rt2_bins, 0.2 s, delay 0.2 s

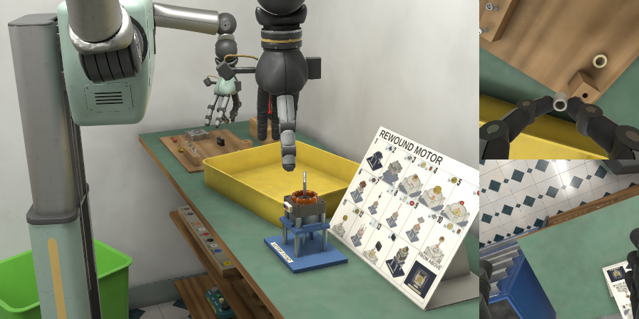R 362 -559 1229, 0 0 -100, 0 100 0, 126, tips 0 -75 145, 23 74 147, 0 74 147, -23 74 147. L 334 605 957, 1 0 -100, 69 73 1, 9, tips 0 15 145, 23 -84 142, 0 -12 146, -23 -89 140. Base. Camera 241 -1492 1528, 6 94 -32, 100 -7 -3

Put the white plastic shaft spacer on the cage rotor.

0 128 128 128 128 128 128 0 128 128 128 128 128 128 128 128 128 128 128 128 137 85 133 129 129 128 255 128 128 128 128 128 128 128 128 128 128 128 128 128 128 128
